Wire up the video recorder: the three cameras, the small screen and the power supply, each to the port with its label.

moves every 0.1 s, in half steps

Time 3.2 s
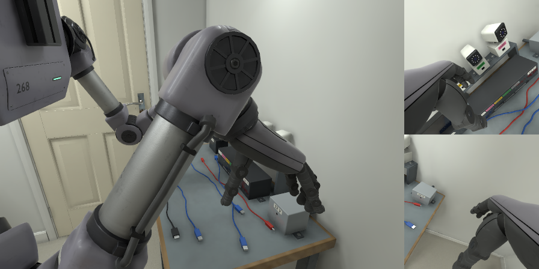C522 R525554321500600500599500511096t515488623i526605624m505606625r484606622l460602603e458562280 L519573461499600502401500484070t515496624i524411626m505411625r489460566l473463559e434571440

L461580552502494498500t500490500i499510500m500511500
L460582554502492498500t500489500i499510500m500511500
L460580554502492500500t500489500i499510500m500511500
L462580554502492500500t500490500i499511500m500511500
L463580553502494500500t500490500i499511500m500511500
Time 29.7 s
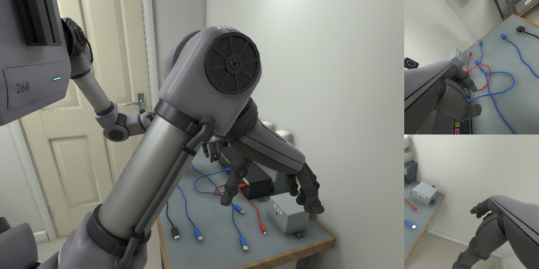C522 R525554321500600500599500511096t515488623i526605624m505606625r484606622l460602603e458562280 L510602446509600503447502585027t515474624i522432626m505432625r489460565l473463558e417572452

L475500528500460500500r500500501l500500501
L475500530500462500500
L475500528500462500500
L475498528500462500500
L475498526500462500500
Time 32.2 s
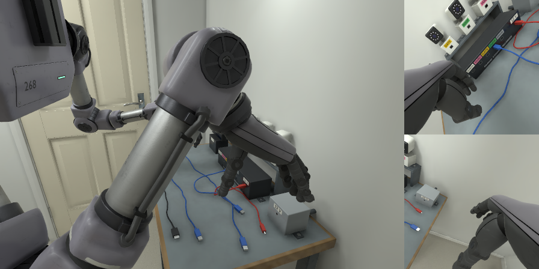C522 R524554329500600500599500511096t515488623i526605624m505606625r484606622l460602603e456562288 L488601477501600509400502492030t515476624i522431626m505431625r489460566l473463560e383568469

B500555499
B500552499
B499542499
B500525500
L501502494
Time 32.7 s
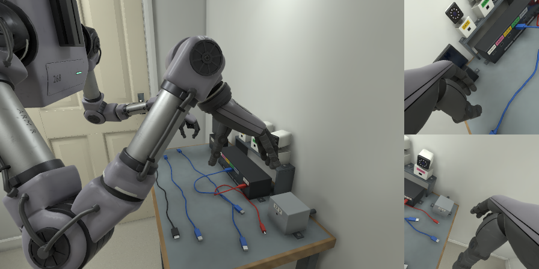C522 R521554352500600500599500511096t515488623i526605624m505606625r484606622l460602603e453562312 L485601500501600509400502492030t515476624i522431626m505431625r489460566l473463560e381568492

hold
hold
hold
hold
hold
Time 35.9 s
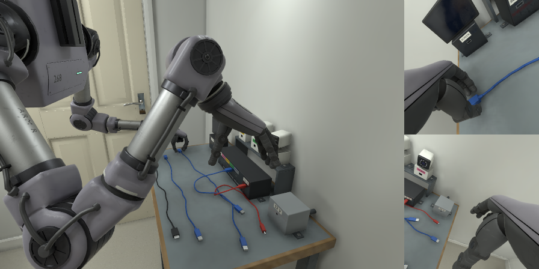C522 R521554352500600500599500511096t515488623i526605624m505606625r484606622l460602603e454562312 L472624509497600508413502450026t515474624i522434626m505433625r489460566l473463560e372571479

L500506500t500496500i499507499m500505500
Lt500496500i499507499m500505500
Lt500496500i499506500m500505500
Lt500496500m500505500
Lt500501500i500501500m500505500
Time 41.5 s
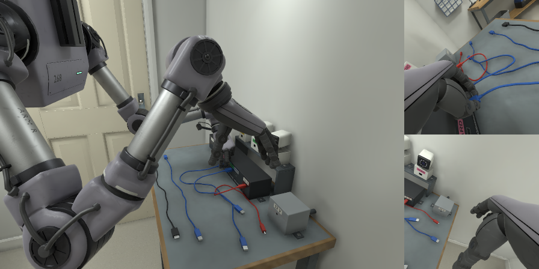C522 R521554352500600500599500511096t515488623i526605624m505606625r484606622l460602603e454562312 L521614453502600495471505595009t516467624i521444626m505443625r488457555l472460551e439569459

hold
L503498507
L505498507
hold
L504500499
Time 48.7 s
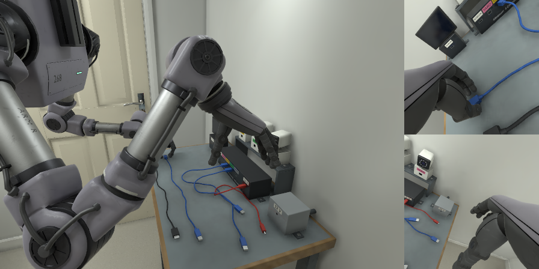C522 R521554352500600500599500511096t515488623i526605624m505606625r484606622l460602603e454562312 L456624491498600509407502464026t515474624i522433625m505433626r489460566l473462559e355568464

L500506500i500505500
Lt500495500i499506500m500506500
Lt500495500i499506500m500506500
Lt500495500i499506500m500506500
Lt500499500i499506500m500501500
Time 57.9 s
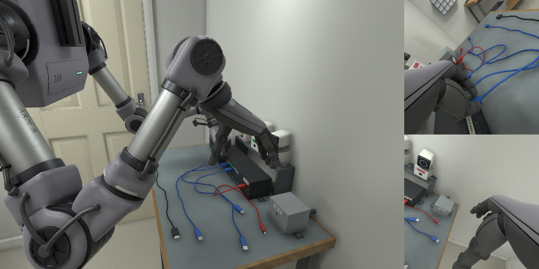C522 R522554352500600500599500511096t515488623i526605624m505606625r484606622l460602603e454562312 L519611464513599501472502596014t516469624i522440625m505440626r488457556l472460551e433571467

L434450485500496502500t499506501i501493500m500492500r500502506l500501504
L418464490500484502500t499504500r500502506l500501504
L419480500500470500500t499500500i500499500m500499500r500501505l500501505
L428494508500464498500t500502500i500497500m500498500r500501504l500501504
L439500512502462498500t500503500i500497500m500497500l500501504
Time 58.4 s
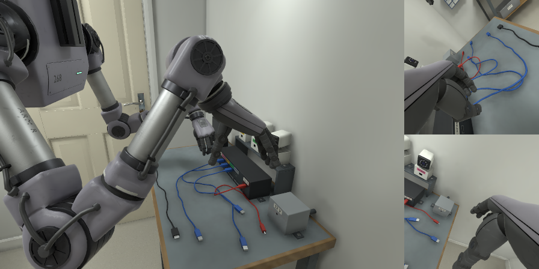C522 R521554352500600500599500511096t515488623i526605624m505606625r484606622l460602603e454562312 L501603463513599504456502590026t515474624i522433625m505432626r489460564l473462557e412577468

L445504515502460500500i500497500r500500502
L449506516502462500500
L446506517502462498500
L446506517502462498500
L447504515502462498500
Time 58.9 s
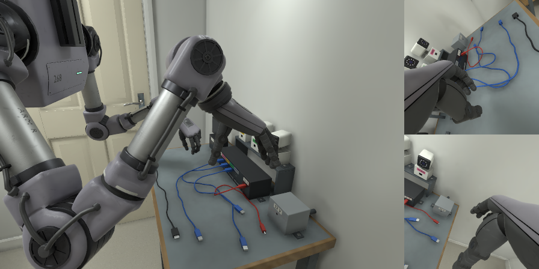C522 R521554352500600500599500511096t515488623i526605624m505606625r484606622l460602603e454562312 L487604467511599510428501569032t515477624i523430625m505430626r489460566l473462560e390578468

L449504516502462498500
L449506516502462498500
L449506516502462498500
L447504515502460498500
L447504515502460500500
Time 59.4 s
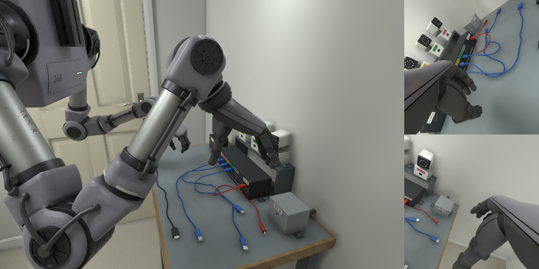C522 R521554352500600500599500511096t515488623i526605624m505606625r484606622l460602603e454562312 L473605471508599515408502540032t515477624i523430625m505430626r489460566l473462560e371575462

L447504515502462500500
L448504518504462499500
L448506518504462499500
L449506516502462498500
L447506515502462498500
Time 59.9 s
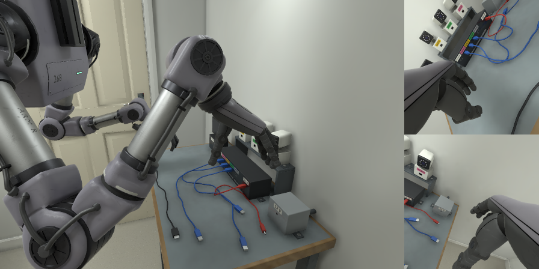C522 R521554352500600500599500511096t515488623i526605624m505606625r484606622l460602603e454562312 L460606476503598518400502506032t515477624i523430625m505430626r489460566l473462560e357570450

L449504516502462498500
L451506516502462500500
L450508518504462501500
L451512516504464499500
L457518513502468498500
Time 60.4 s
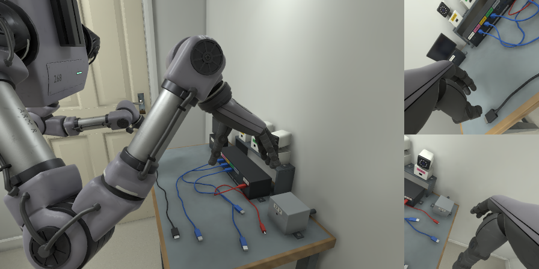C522 R521554352500600500599500511096t515488623i526605624m505606625r484606622l460602603e454562312 L446608480498598521404504473032t515477624i523430625m505430626r489460566l473462560e347563440

L472526509502480500500
L489530504
L498522502500498500500
hold
hold
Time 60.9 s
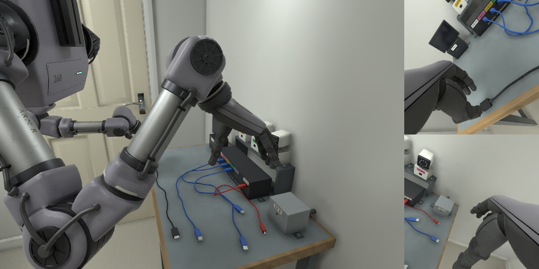C522 R521554352500600500599500511096t515488623i526605624m505606625r484606622l460602603e454562312 L442613482496598521407504464032t515477624i523430625m505430626r489460566l473462560e345561440

hold
L500520500
L500540500
L500546500
L500538500
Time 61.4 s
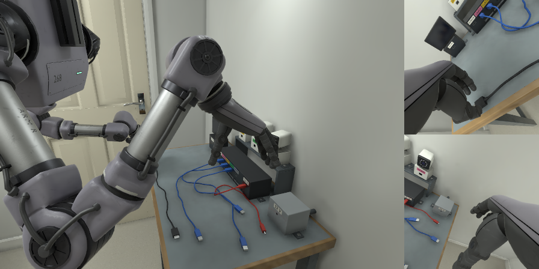C522 R521554352500600500599500511096t515488623i526605624m505606625r484606622l460602603e454562312 L442619482496598521407504464032t515477624i523430625m505430626r489460566l473462560e345562441

L500528502
L498520502t500498500i500502500m500503500
L500512500t500495500i500505500m500506500
L500508500t500495500
Lt500495500i499505500m500506500
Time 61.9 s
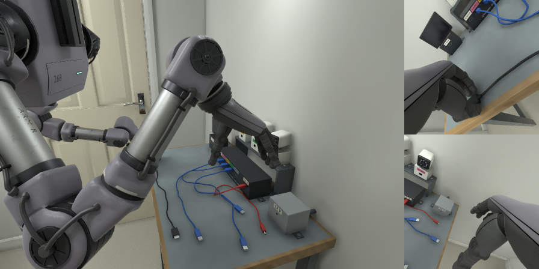C522 R521554352500600500599500511096t515488623i526605624m505606625r484606622l460602603e454562312 L442624482496598521407504464024t515473624i522434625m505435626r489460566l473462560e345562442

Lt500496500i500505500m500506500
Lt500495500i499505500m500506500
Lt500495500i499506500m500506500
L500500500t500499500i499506500m500501499
Lt500491497i500504498m500505497
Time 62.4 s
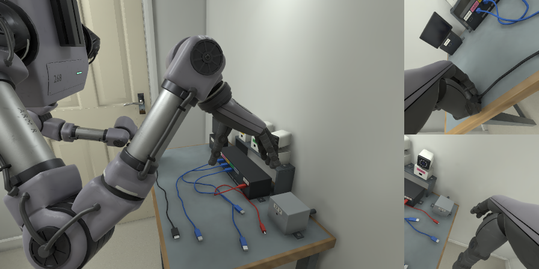C522 R521554352500600500599500511096t515488623i526605624m505606625r484606622l460602603e454562312 L443624482496598521407504464017t515472625i522440626m505440627r489460566l473462560e345562442

Lt502475492i499510496m500512494r500500498l500500498
Lt504463483i499516492m500518491r500500497
Lt505461481i498519492m500519490r500500497l500500497
Lm500520490r500500497
Lr500500497l500500498
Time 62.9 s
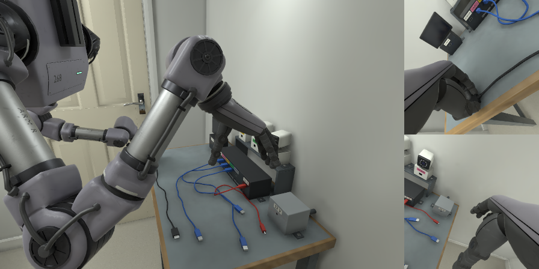C522 R521554352500600500599500511096t515488623i526605624m505606625r484606622l460602603e454562312 L442624482496598521407504464013t515469624i522440625m505441625r489460562l473462557e345562442

Lt505463482i498520491r500500497l500500498
L500496500r500500497l500500498
L500476500
L504452501500502500500r500499497l500499498
L515444507500514498500
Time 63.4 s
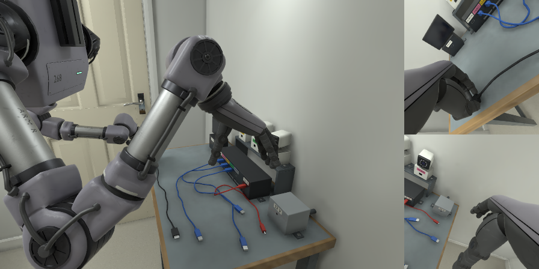C522 R521554352500600500599500511096t515488623i526605624m505606625r484606622l460602603e454562312 L443619482496598521407504464012t515468624i522439626m505442625r488459558l473462554e345562441

L530448515502528498500
L537468520502536498500i498522490m500518490r500499499l500499498
L539486521501536496500
L539496521501538496500
L541498521501538496500
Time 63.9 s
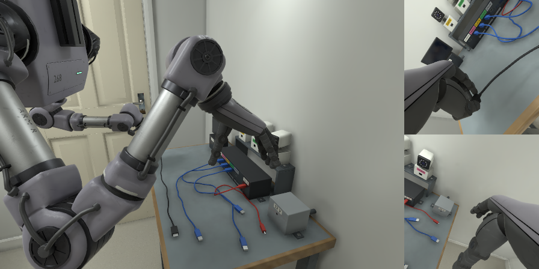C522 R521554352500600500599500511096t515488623i526605624m505606625r484606622l460602603e454562312 L451612486504597522401506490012t515468624i522439626m505442625r488458556l472461551e345562464

L541498521501538496500
L539500521501538496500
L539500521501538496500
L541500521501538494500
L541500521501538494500
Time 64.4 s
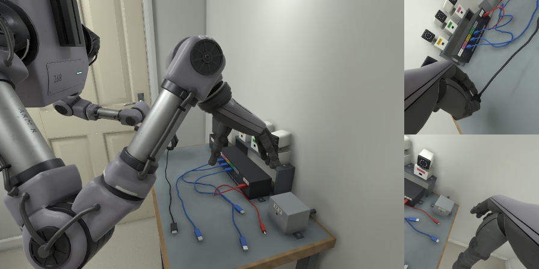C522 R521554352500600500599500511096t515488623i526605624m505606625r484606622l460602603e454562312 L463612492516597520404510528012t515468624i522439626m505442625r488458556l472461551e352556491

L539500521501538496500
L541500521501538496500
L541500523503538496500
L539500523503538496500
L539500521501538496500
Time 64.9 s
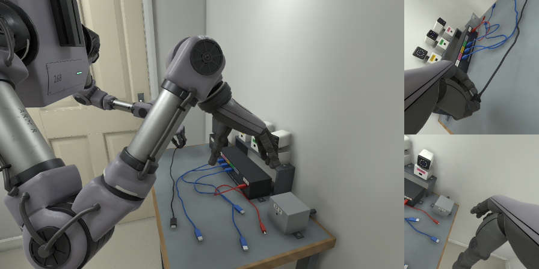C522 R521554352500600500599500511096t515488623i526605624m505606625r484606622l460602603e454562312 L474612497525596515420512559012t515468624i522439626m505442625r488458556l472461551e365549509

L539500521500538498500
L541500521500538498500
L543498521501540496500
L541500523501540496500
L541500523501540496500
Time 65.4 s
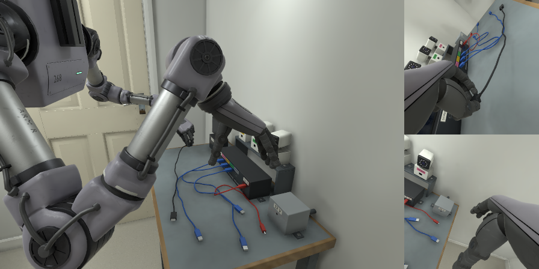C522 R521554352500600500599500511096t515488623i526605624m505606625r484606622l460602603e454562312 L485612503532595506445513582012t515468624i522439626m505442625r488458556l472461551e380548516

L543500521501538496500
L547500522501536496500
L551502523503534496500
L553506521502524498500
L554510519500514500500
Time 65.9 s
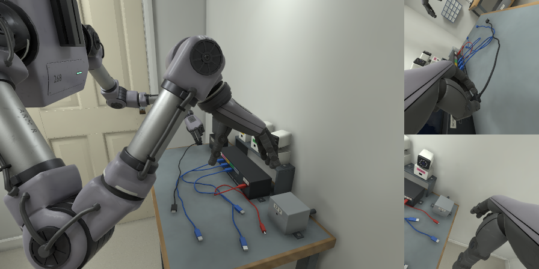C522 R521554352500600500599500511096t515488623i526605624m505606625r484606622l460602603e454563312 L497613508535593497472514595012t515468624i522439626m505442625r488458556l472461551e401556511

L544510516500506500500
L534508512
L519506507
L508502501
hold
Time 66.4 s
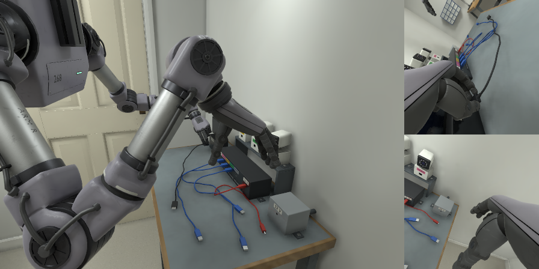C522 R521554352500600500599500511096t515488623i526605624m505606625r484606622l460602603e454562312 L505614510535593495475514596012t515468624i522439626m505442625r488458556l472461551e412558507

hold
hold
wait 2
L504500503499500494500
L507500505498502488500
L509500506498502488500t505464483i498523489m500517491r500499500l500499500
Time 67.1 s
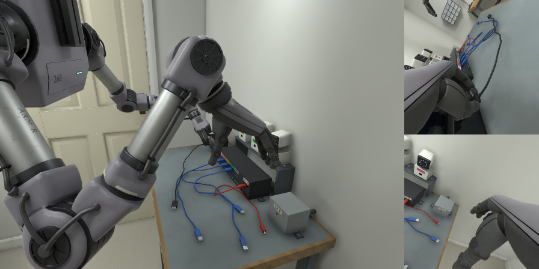C522 R521554352500600500599500511096t515488623i526605624m505606625r484606622l460602603e454562312 L506614511539592495476516596012t515468624i522439626m505442625r488458556l472461551e411558507

L513498504497500491500
L511498504499500496500
L508500503
L504500503
L503500505
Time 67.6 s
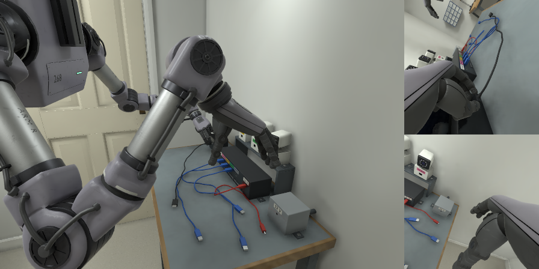C522 R521554352500600500599500511096t515488623i526605624m505606625r484606622l460602603e454562312 L508614512543590494477518596012t515468624i522439625m505442625r488457556l472460551e413558507

L501500504
L501500506
L504502503
hold
hold
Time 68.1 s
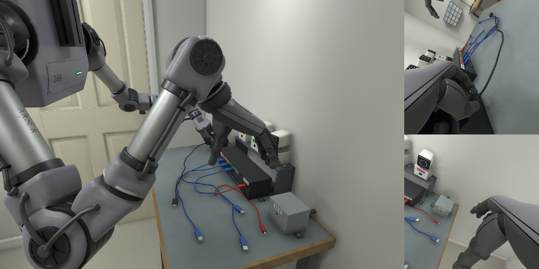C522 R521554352500600500599500511096t515488623i526605624m505606625r484606622l460602603e454562312 L508614512543590494477518596012t514468624i522439625m505442626r488457556l472460551e414558507

L502502500
hold
hold
hold
Lt507465483i498524489
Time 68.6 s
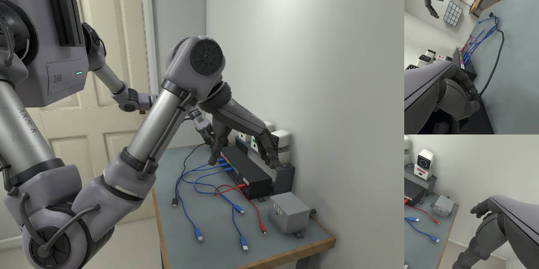C522 R521554352500600500599500511096t515488623i526605624m505606625r484606622l460602603e454562312 L508614512543590494477518596012t514468624i522439625m505442625r488457556l472460551e414558507

hold
hold
hold
hold
hold
L504500503501500496500
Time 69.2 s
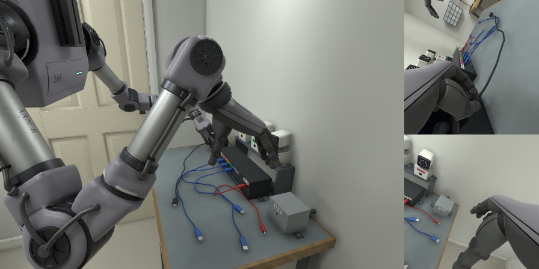C522 R521554352500600500599500511096t515488623i526605624m505606625r484606622l460602603e454562312 L508614512543590494477518596012t515468624i522439625m505442625r488457556l472460551e414558507

L506500503501498492500
L508500501
L510502502
L510502504500500498500
L509502506
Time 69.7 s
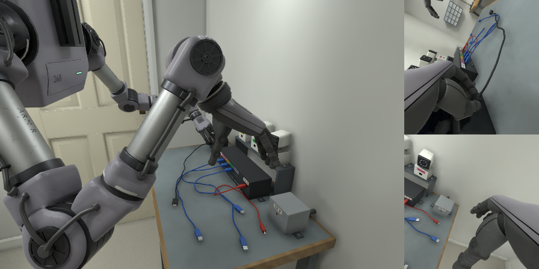C522 R521554352500600500599500511096t515488623i526605624m505606625r484606622l460602603e454562312 L509614512546589494477518596012t516468624i522439626m505442625r488457556l472460551e413558507

L509502508
L511498510
L512496510
L515496509t504465484
L515498509
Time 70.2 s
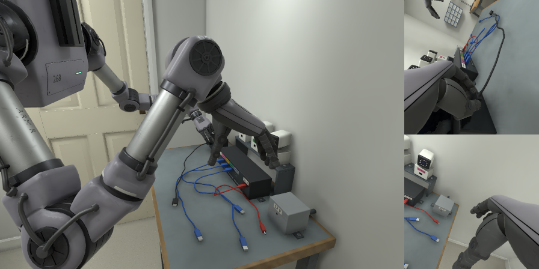C522 R521554352500600500599500511096t515488623i526605624m505606625r484606622l460602603e454562312 L510614513546589494478519596012t517467624i522438626m505442626r488457556l472460551e414558507

L517500509t502466484i498525488
Lt503464482i498522491m500519489
hold
hold
hold
L504500501
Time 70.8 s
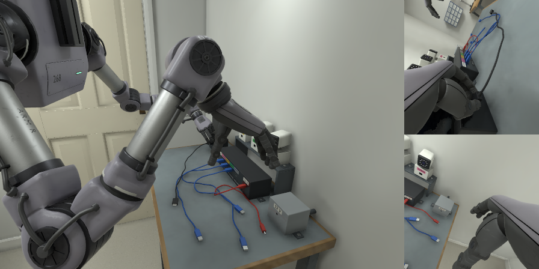C522 R521554352500600500599500511096t515488623i526605624m505606625r484606622l460602603e454562312 L511614513546589494478519596012t517467624i522438626m505442626r488457556l472460551e416557507

L498500498
L496500497
L496500497t502472488i499517494m500515492
L498500498t501490497i500506498m500505497
L500500498t501500500i500499500m500499500
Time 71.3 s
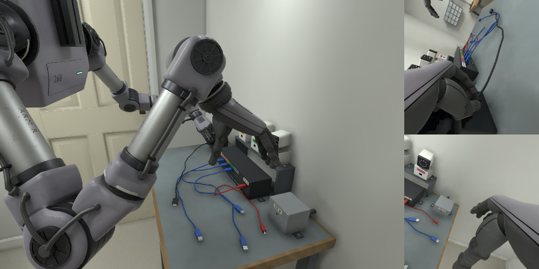C522 R522554352500600500599500511096t515488623i526605624m505606625r484606622l460602603e454562312 L510614513546588494477518596013t516467624i522438626m505442626r488457556l472460551e414558507

L502500500t501500500
L500498500t501500500i500499500m500498501
L494486501t500500499m500498500
L486470502t500502500i500498500m500496500
L467458501t499506500i501495500m500492500r500501503l500501502
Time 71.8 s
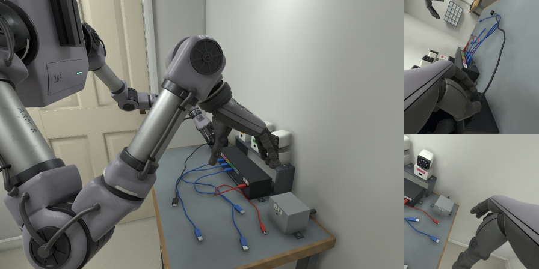C522 R521554352500600500599500511096t515488623i526605624m505606625r484606622l460602603e454562312 L509611513546588495477518596017t517469624i522436626m505439626r488457556l472460551e411557509

L452452496t499508500i501493499m500490499r500501505l500501504
L446444493503496494500t499506500r500501505l500501504
L460438495506494489500t499500501i500501500m500499500r500501505l500501505
L488440498509492485500t499499500i500501500m500501500r500501504
L514448502509490485500t499499500r500501504l500501503
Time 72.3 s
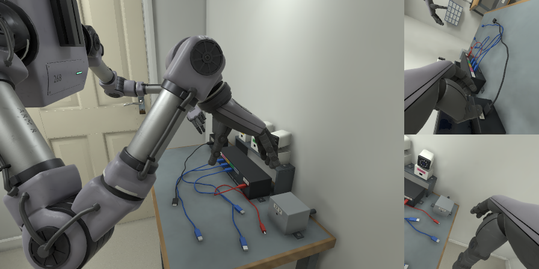C522 R521554352500600500599500511096t515488623i526605624m505606625r484606622l460602603e454562312 L500596513552586500474515595030t516476624i522431625m505431625r489459563l473461557e393543522

L522460504508492487500l500501502
L515474505506494489500
L508486503
hold
hold
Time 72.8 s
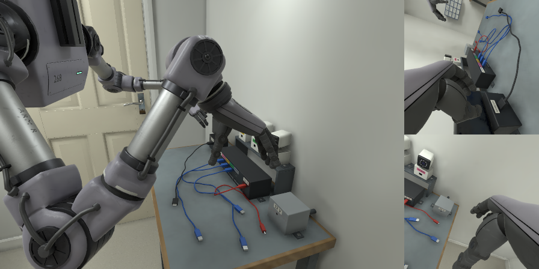C522 R521554352500600500599500511096t515488623i526605624m505606625r484606622l460602603e454562312 L503590513558581507471513595029t515475624i522431625m505431625r489460566l473462559e391538525

hold
hold
hold
L500502502
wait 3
B499503504
B497512515
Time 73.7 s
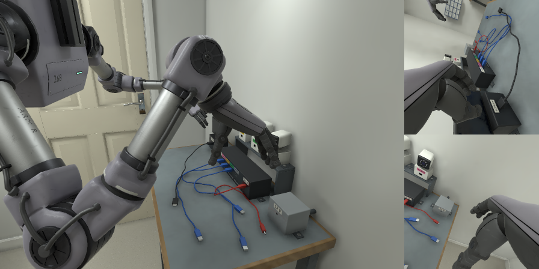C522 R521554352500600500599500511096t515488623i526605624m505606625r484606622l460602603e454562312 L503590514558581507471513595029t515475624i522431625m505431625r489460566l473462559e391539525

L500500502 B493526530
B488540546
B484551558
B482558567
B481561570
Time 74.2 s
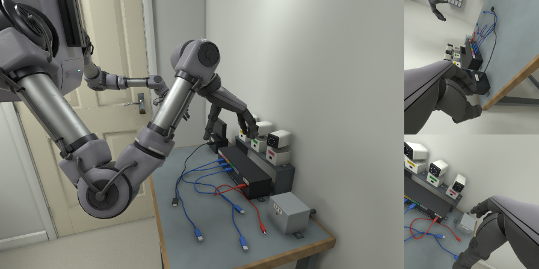C522 R518554394500600500596500528096t515488623i526605624m505606625r484606622l460602603e458562343 L472590550556581516455513588029t515475624i522431625m505431625r489460566l473462559e360539542

B481560569
B482556564
B485548556
B489536541
B494522526
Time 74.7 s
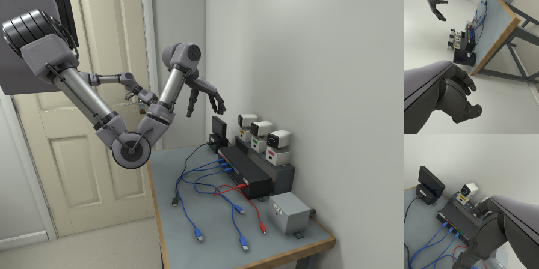C522 R502554446500600500588500547096t515488623i526605624m505606625r484606622l460602603e454563383 L424590589551581528437513577030t515475624i522431625m505431625r489460566l473462559e317539557

hold
hold
hold
hold
hold
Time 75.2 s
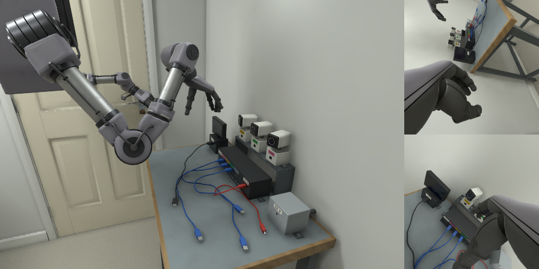C522 R501554450500600500587500549096t515488623i526605624m505606625r484606622l460602603e454562386 L421590591551581529436513576030t515475624i522431625m505431625r489460566l473462559e313539557

hold
hold
hold
Rr501490501l500498501
Rr504458494l505476507
Rr505437467l511447495
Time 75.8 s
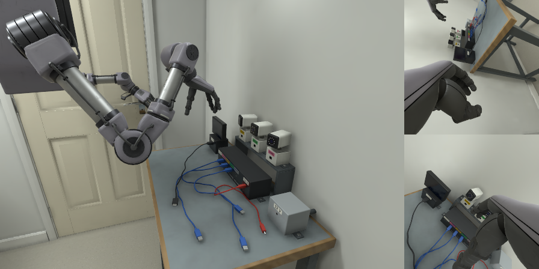C522 R500554450500600500587500549096t515488623i526605624m505606625r487575620l464586609e454562386 L420590591551581529436513576030t515475624i522431625m505431625r489460566l473462559e313539557

Rr503450447l512441467
Rr501480458l507463454
Rr500498478l501491467
Rr500500492l499502485
Rr500500496l500501494
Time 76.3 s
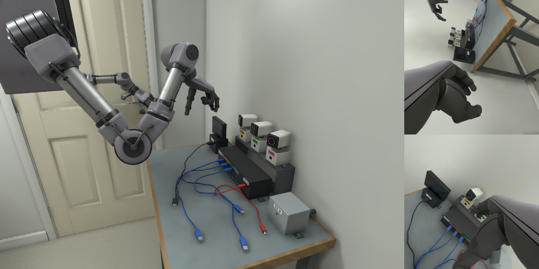C522 R500554450500600500587500549096t515488623i526605624m505606625r489540567l473538562e454562386 L420590591551581529436513576030t515475624i522431625m505431625r489460566l473462559e313539557

hold
R497500504504500501500
R496502510508502501500
R493504517514504502500
R488504524519506505500
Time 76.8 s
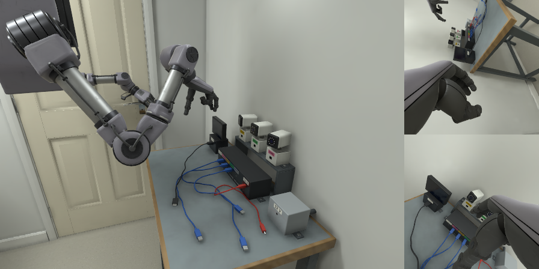C522 R500555452499600505588498548096t515488623i526605624m505606625r489540566l473537560e453563385 L420590591551581529436513576030t515475624i522431625m505431625r489460566l473462559e313539557

R484502532527508509500
R482500537533510510500
R477498543538512513500
R470496546544514518500
R465490549551514523500
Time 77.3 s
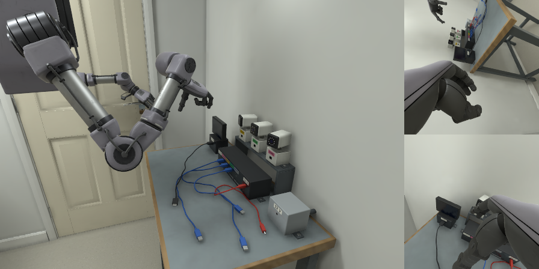C522 R493554464490591540593494536096t515488623i526605624m505606625r489540566l473537560e447567384 L420590591551581529436513576030t515475624i522431625m505431625r489460566l473462559e313539557

R461484550556516528500
R459476548561518535500
R458468546566518544500
R457458539571520550500
R459450530572520557500
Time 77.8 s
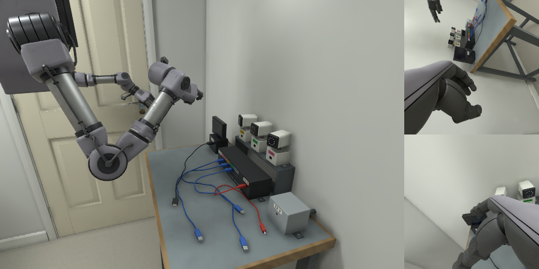C522 R482544478475547584597513522096t515488623i526605624m505606625r489540566l473537560e437572381 L420590591551581529436513576030t515475624i522431625m505431625r489460566l473462559e313539557

R462442520578520566500
R468436507580520576500
R479432492583518583500
R490434474585516587500
R503440458586514594500
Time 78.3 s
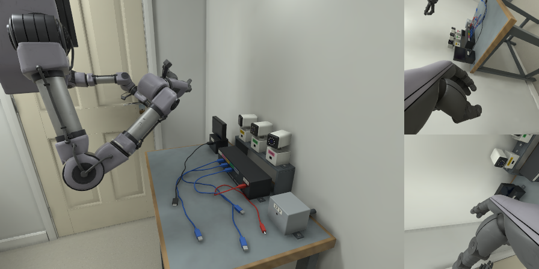C522 R476524477487463592574558534096t515488623i526605624m505606625r489540566l473537560e423576376 L420590591551581529436513576030t515475624i522431625m505431625r489460566l473462559e313539557

R516448442587512598500
R528458428594512603500
R540470409600510604500
R551478391608510603500
R564482375616512597500
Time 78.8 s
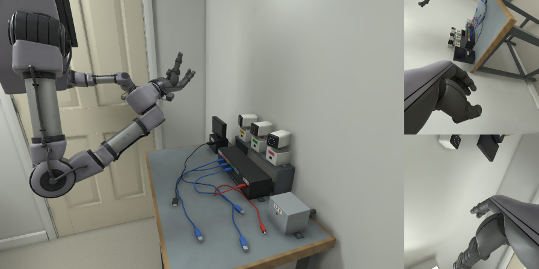C522 R488513451554422531523549584096t515488623i526605624m505606625r489540566l473537560e406576370 L420590591551581529436513576030t515475624i522431625m505431625r489460566l473462559e313539557

R573490366616518584500
R580504363613522574500
R579526371604526568500
R572556388596526567500
R557586412588524568500
